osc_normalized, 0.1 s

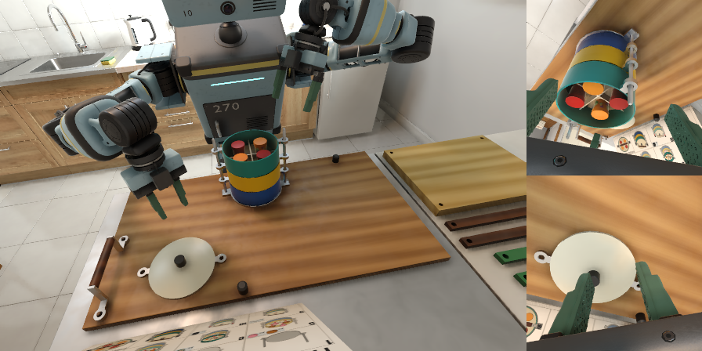R 559 -201 999, 11 8 -99, -55 83 0, 44. L 366 125 1123, 20 -35 -92, 87 49 0, 110. Base. Camera 973 -30 1410, -75 8 -66, 16 98 -7

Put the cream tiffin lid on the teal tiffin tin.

[0.115, -0.009, -0.077, -0.026, 0.058, -0.098, 0.20, -0.061, 0.107, 0.038, -0.063, -0.029, -0.041, -0.99, 0.000, 0.000, 0.000]
